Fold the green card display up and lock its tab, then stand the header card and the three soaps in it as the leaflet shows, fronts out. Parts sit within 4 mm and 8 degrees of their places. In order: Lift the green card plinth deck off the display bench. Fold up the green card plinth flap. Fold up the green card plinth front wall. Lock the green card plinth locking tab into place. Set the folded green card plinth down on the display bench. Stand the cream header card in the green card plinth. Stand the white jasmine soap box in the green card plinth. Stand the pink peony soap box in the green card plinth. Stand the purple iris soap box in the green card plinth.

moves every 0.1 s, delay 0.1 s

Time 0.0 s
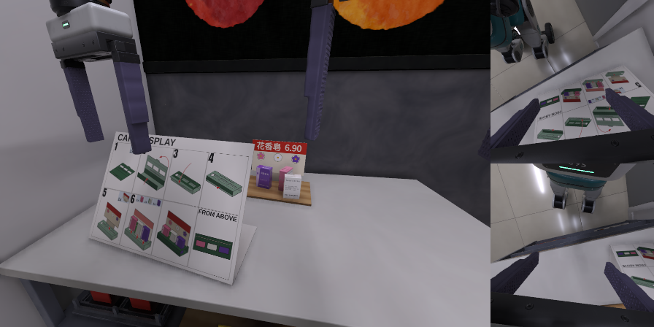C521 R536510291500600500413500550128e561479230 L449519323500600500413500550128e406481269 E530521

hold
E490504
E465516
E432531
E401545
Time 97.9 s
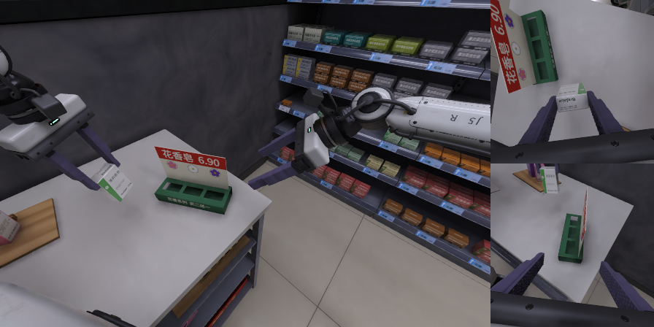C542 R509580336429568518524500597109e601523265 L423578329511598514462517409057e370526263 E519542

L531503513504532503500
L531504513505532504500
L531505513505532504500
L531506513505531504500
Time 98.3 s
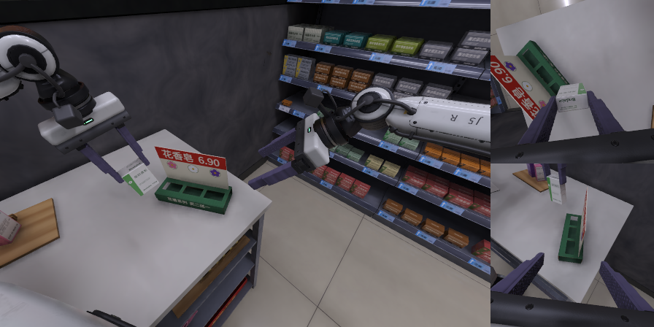C542 R509580336429569518524500597109e601523265 L436580334512598514422518440057e377541280 E519542

L531508514505531504500
L530509514505532504500
L529511515504532504500
L527515515504532505500
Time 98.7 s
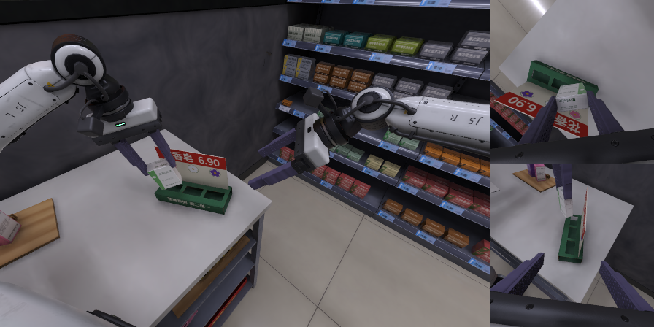C542 R509580336429569518524500597109e601523265 L450584340513598514402515485057e387550292 E519542

L524518514505530504500
L516522509504521503500
L507524504502512502500
L502516502
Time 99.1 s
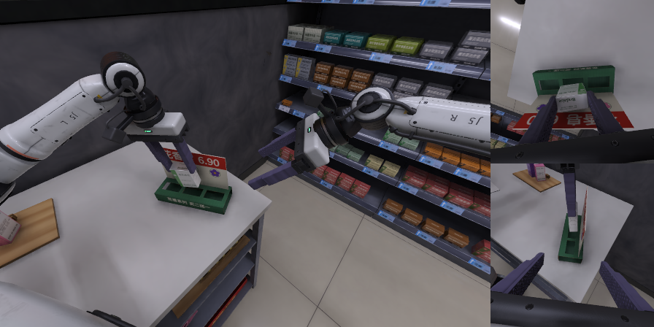C542 R509580336429568518524500597109e601523265 L458593345512598515403509523057e393555296 E519542

hold
hold
L500499499
hold
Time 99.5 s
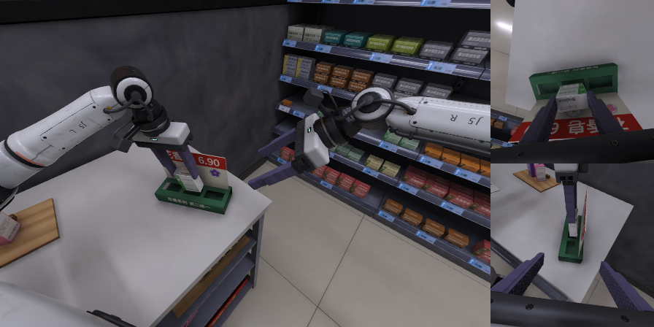C542 R509580336429568517524500597109e601523265 L459595346513598515404509525057e392555295 E519542

L500499498
L499499497500501500500
L499503497
L499506498
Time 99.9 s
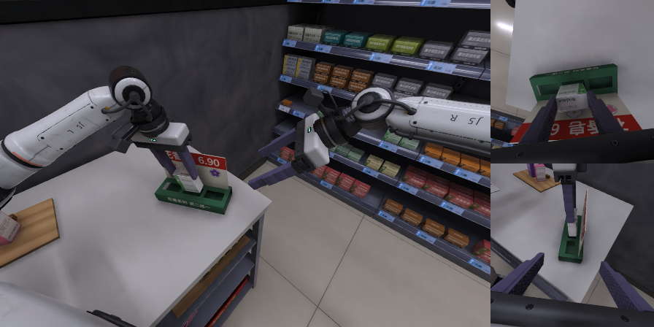C542 R509580336429568517524500597109e601523265 L458596345513598515404509526057e391555295 E519542

L498506498
L497503498
L498501499
L499501500499499501500
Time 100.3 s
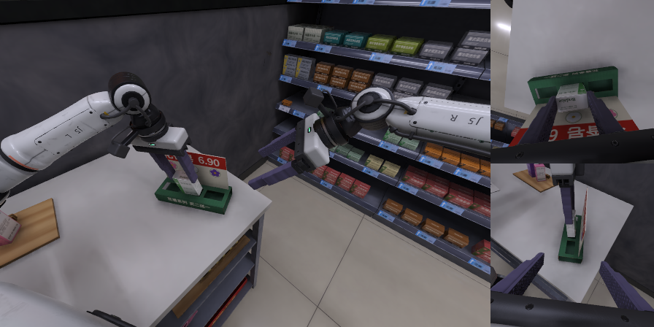C542 R509580336429568517524500597109e601523265 L457598344513598515404509526057e390555294 E519542

L501502503496499503500
L504503505494500505500
L505504505494500505500e519500516
L504505504495500505500e515497513
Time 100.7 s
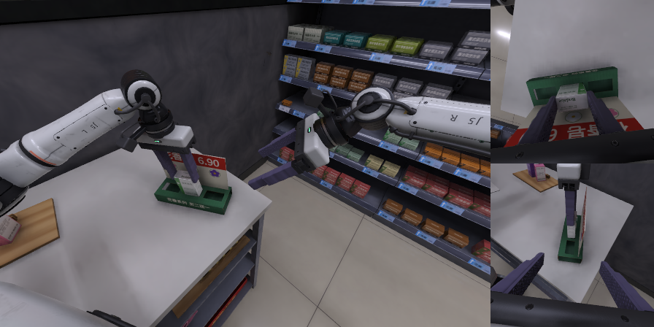C542 R509581336429568518524500597109e601523265 L459599346507600507403505525057e397556299 E519542

hold
hold
hold
L501506500499499501500e501497502
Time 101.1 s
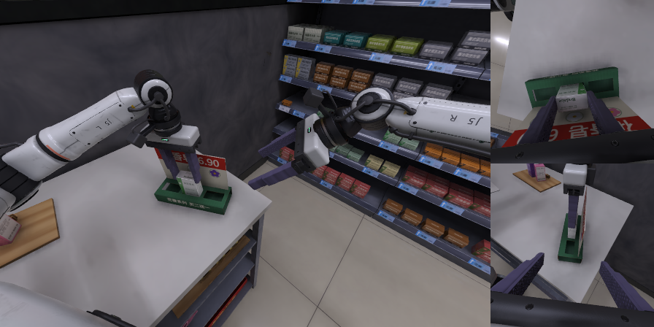C542 R509581336429568517524500597109e601523265 L459600346504600505403503525057e399556301 E519542

L502513501497499502500e504497504
L502515501497500503500e506499505
L501514500497501503510
L500508501499500501509
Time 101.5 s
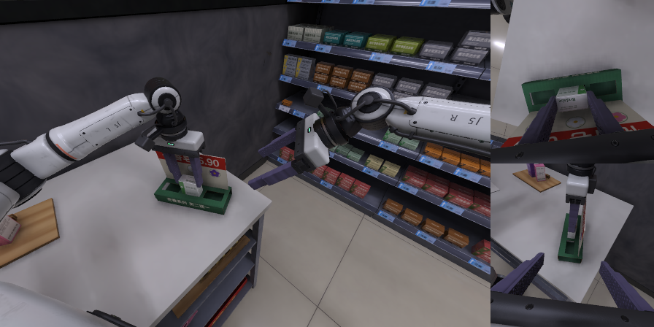C542 R509580336429568517524500597109e601523265 L460606346500600500403500524057e401555303 E519542

L500502500500500500500
hold
hold
hold
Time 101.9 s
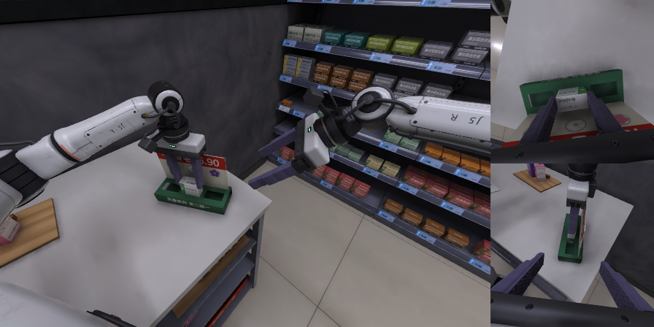C542 R509580336429568517524500597109e601523265 L460607346500600500403500525063e401556302 E519542

hold
hold
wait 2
L499485500500498500500e499488503
L497471497500494500503e495478503
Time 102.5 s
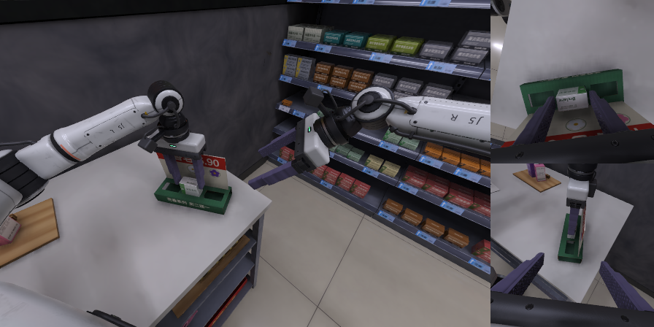C542 R509580336429568517524500597109e601523265 L459604346500600500403500523066e401554303 E519542

L487470489500483501500e487475497
L476476481500473501506e478478488
L470482479500468501500e473484481
L467486480499467501503
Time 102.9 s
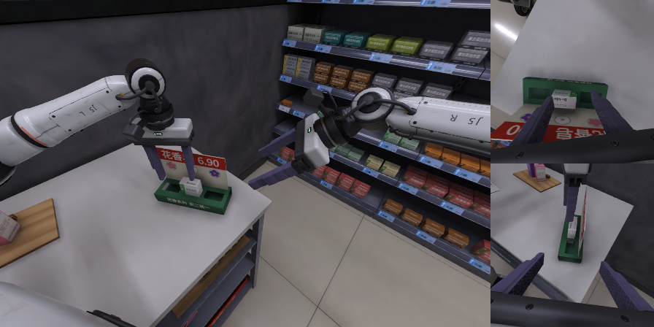C542 R509580336429568517524500597109e601523265 L451593340498600501401499488072e392544298 E519542

L467488482499467501500
L467490484500467501500
L467492485500467501500
L467492486500467501505
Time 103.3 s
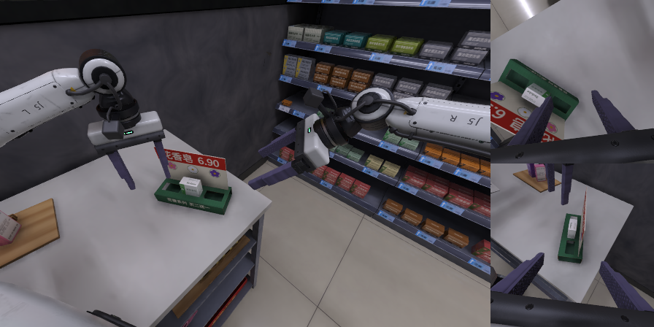C542 R509581336429568517524500597109e601523265 L436589332497600500419498441075e381540287 E519542

L467493488501467501500
L468495489501468501500
L469495490501468501500
L470496491500467500503
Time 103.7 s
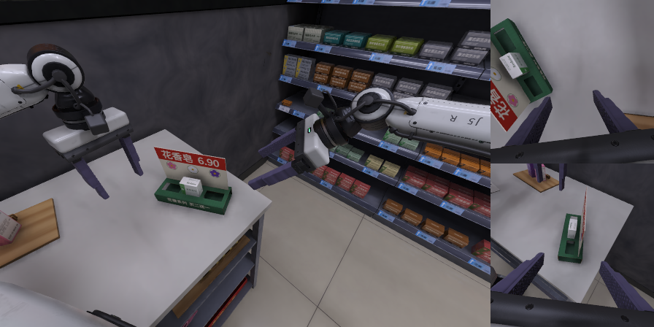C542 R509581336429568517524500597109e601523265 L422586327496600500458498409080e373535275 E519542

L470497492501467500500
L470497492501467501500
L470497492501467501500
L471498493501468500500
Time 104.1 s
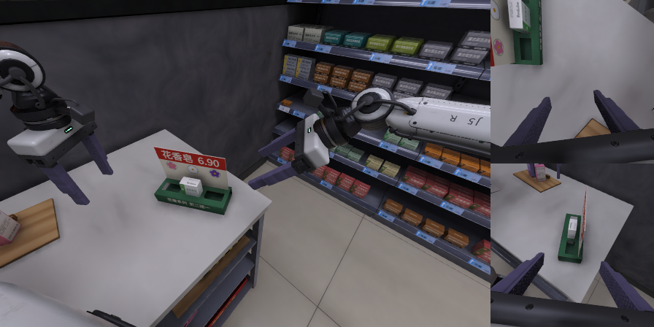C542 R509581336429568517524500597109e601523265 L409585324496600500508500400083e369529263 E519542

L471499493501468500500e495494479
L472499494501467501500
L473499494501467501500
L473500494501467500500
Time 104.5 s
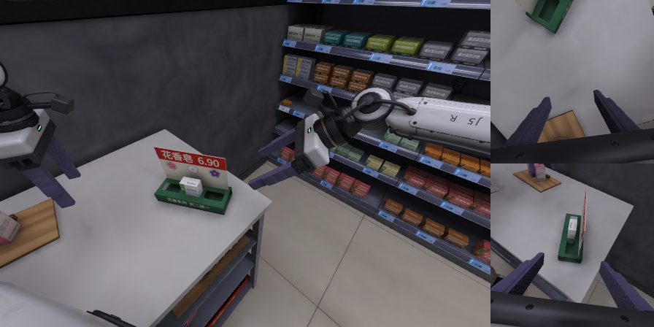C542 R509581336429568517524500597109e601523265 L396584321496600499555501417083e367526254 E519542

L473500495502468500500
L473500496502468501500
L474501496501467500500
L475501496501467500500
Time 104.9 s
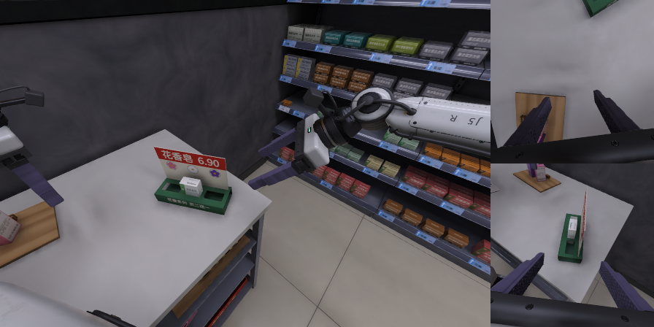C542 R509581336429568517524500597109e601523265 L384584319497600499589503454083e367523247 E519542

L475502496501468500500
L475502496502468500500e500498490
L475502496501467501500e500499493
L475502497501467501500e500499494
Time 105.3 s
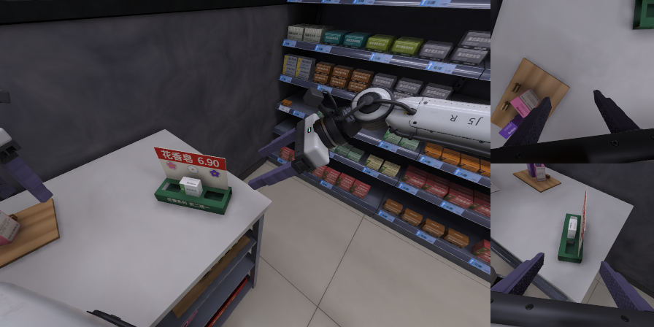C542 R509580336429568517524500597109e601523265 L373585317497600499600503502083e367522243 E519542

L476503498501468500500
L477503498502468500500
L477504497501467500500
L477505497501467500500
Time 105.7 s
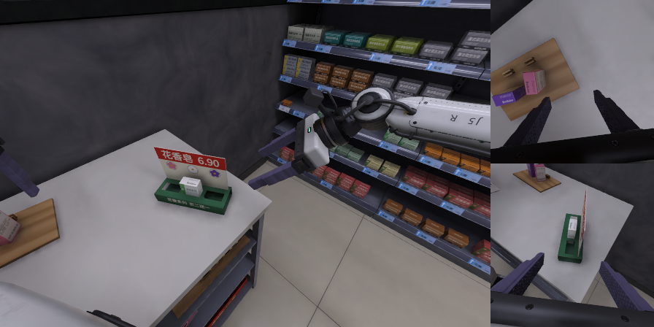C542 R509580336429568518524500597109e601523265 L363587316498600499586502551083e367520241 E519542

L478505498501467500500
L478505498501468500500e500500500
L479506499501468500500e500502500
L479506499501467500500e500501501
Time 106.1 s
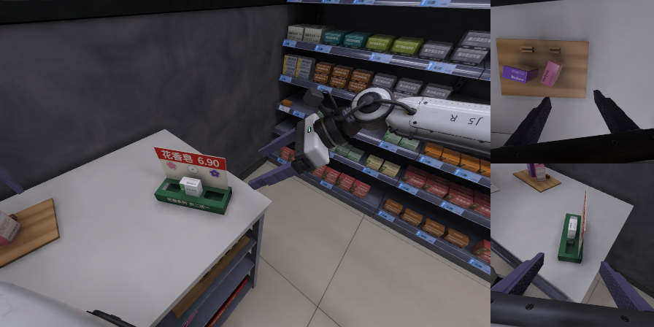C542 R509580336429568517524500597109e601523265 L353589315499600500551501586083e367520241 E519542

L479507498500467500500e500500503
L480508498500468500500e500500504
L481509499500468500500e500501505
L482511499500468500500e500503504
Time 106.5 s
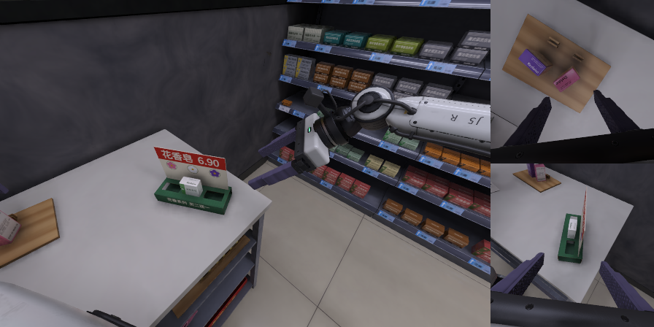C542 R509580336429568518524500597109e601523265 L344592314499600499503501600083e367520243 E519542

L485515500501470500500
L488518500501475500500
L493512499500486500500
L498504500
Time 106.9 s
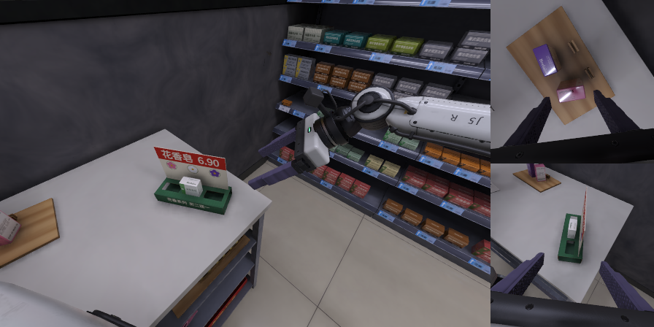C542 R509580336429568517524500597109e602523265 L339599314500600500468500595083e367521245 E519542

hold
L500500500500500500500
hold
L500502500
L499512498
L497521497
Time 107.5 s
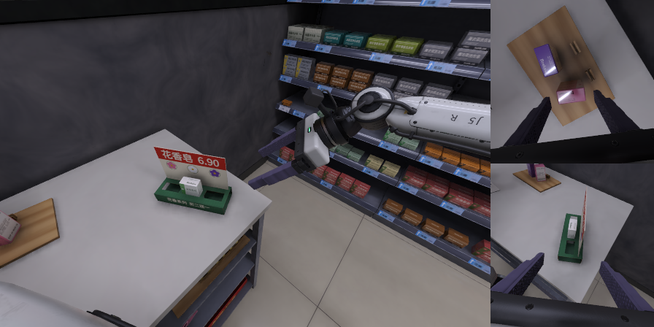C542 R509580336429568517524500597109e601523265 L339600314500600500467500594083e367522245 E519542

L497516498
hold
hold
L500499500500500500465
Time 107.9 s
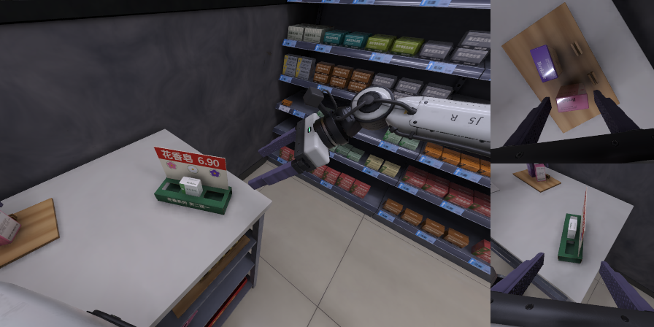C542 R509580336429568517524500597109e601523265 L338605313500600500467500595083e367522245 E519542

hold
hold
hold
hold
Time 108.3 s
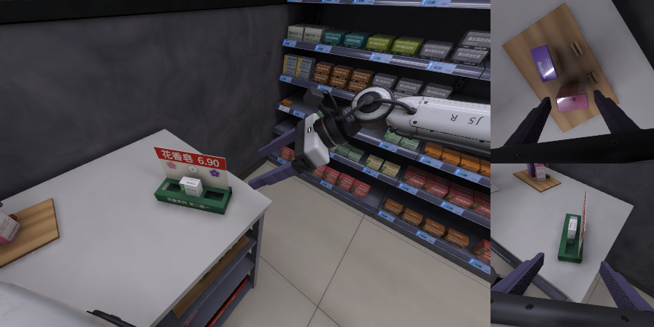C542 R509580336429568517524500597109e601523265 L338605313500600500467500595062e367522246 E519542

hold
hold
hold
L501488500500508501500
L503477501501517501500
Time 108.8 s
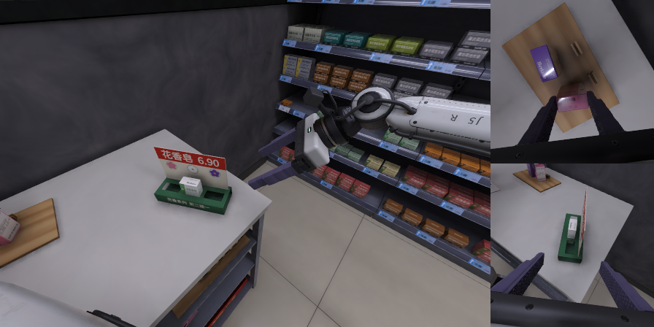C542 R509580336429568517524500597109e602523265 L338603313500600500472500596057e367522245 E519542

L506476501501525501500
L509480502501531501500e500500492
L512484503501533501500
L514485503502533501500
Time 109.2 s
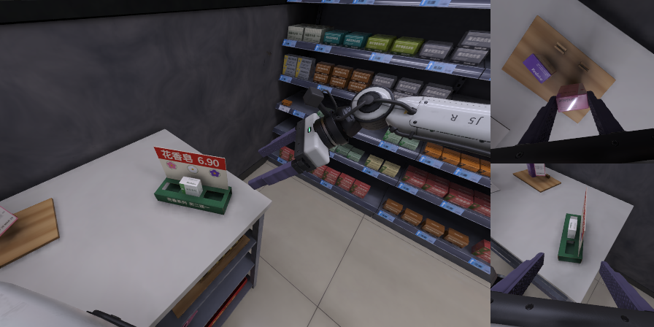C542 R509580336429568517524500597109e601523265 L342594314498600502516498599057e367521242 E519542

L515486503501534501500
L516486504501534502500
L517488504501533502500e500500494
L518488503500533502500e499504497
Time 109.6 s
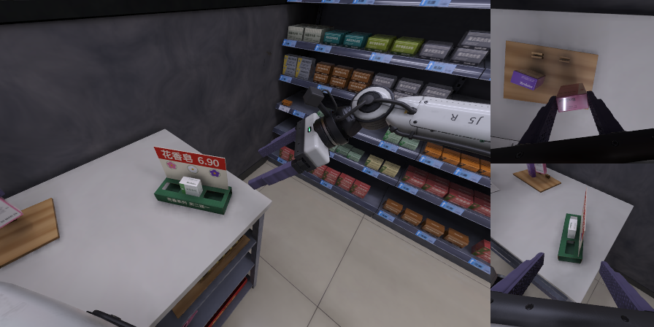C542 R509580336429568517524500597109e601523265 L349588315497600505563498578057e367520239 E519542

L518488504500533502500
L519489504500533502500
L519490503500533502500
L520490504500533502500
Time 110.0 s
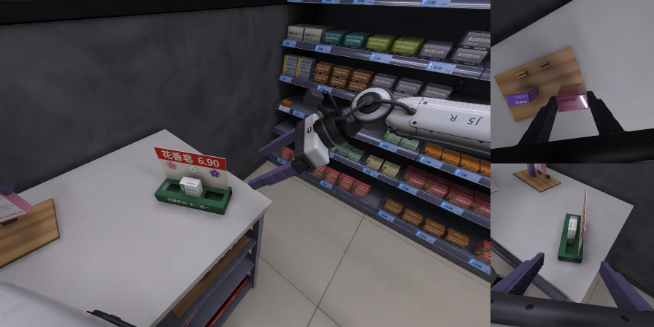C542 R509581336429568517524500597109e601523265 L357584317496600507593501537057e367520238 E519542

L520491504500533502500
L521491505500534502500
L522491505500534502500e499505503
L522491505500533502500e499506504
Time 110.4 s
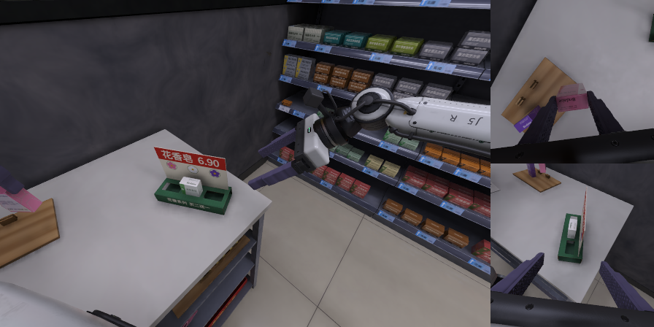C542 R509581336429568517524500597109e601523265 L366580319496600509599505486057e367521239 E519542

L522492506500533503500e499505504
L523493505500533503500
L523493506500533503500
L524492506500533503500
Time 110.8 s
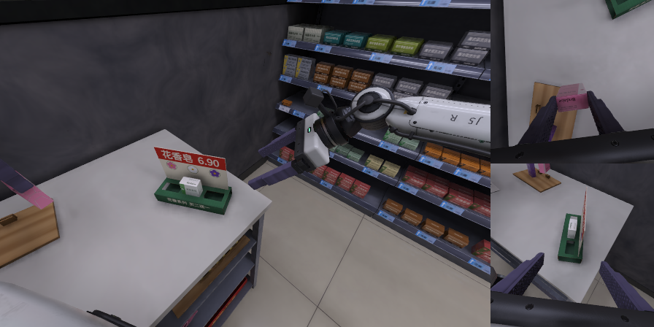C542 R509580336429568517524500597109e601523265 L376576322496599511579510440057e367522241 E519542

L524493506500533503500
L524494506500533503500
L525495506500533503500
L526495507500533503500e500509516
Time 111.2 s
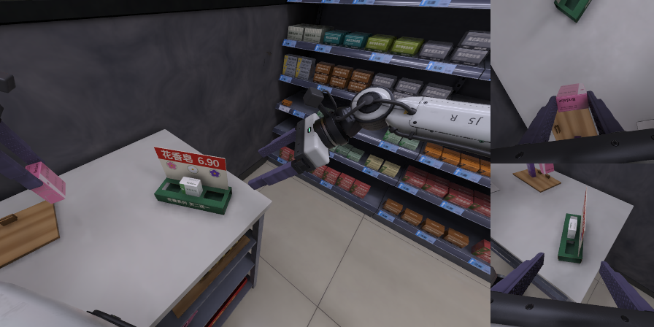C542 R509580336429568517524500597109e601523265 L387574324497599513539513409057e367524246 E519542

L527495508500533502500
L526495508500533503500
L527496508500534503500
L528497509500534503500
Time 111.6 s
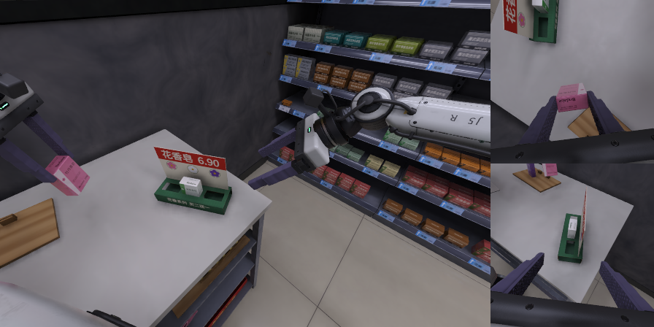C542 R509580336429568517524500597109e601523265 L399572328499599514489513402057e367527255 E519542

L528498510501533503500
L528499510501533503500
L529500511501533503500
L530500512501533503500
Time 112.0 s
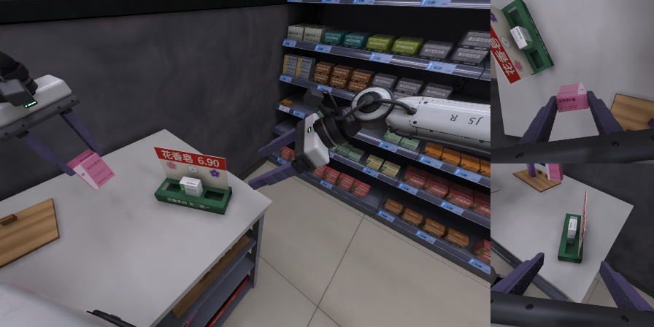C542 R509580336429568518524500597109e601523265 L412571333502599514441513420057e370530265 E519542

L530502513502533502500
L530503514502533502500
L531504515502533502500
L531506516502533502500
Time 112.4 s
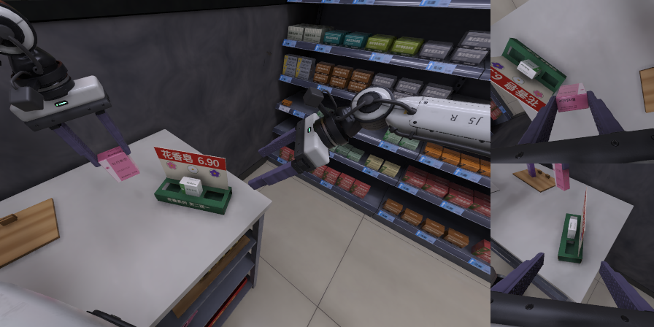C542 R509580336429568518524500597109e601523265 L425572339506599515409511459057e375535277 E519542

L530509517503533502500
L530512518503533502500e514506522
L527517519503532501500e513506518
L522521518504529500500
